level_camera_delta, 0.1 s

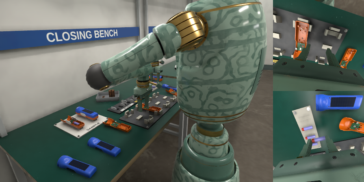R 120 375 1203, -1 100 0, 81 0 -59, 45. L 17 391 796, -2 100 1, -56 -1 -83, 54. Base. Camera 452, -2 35 94, 100 5 0

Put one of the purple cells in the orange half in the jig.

R494500446499500500492 L475500478500499501500 B500500500
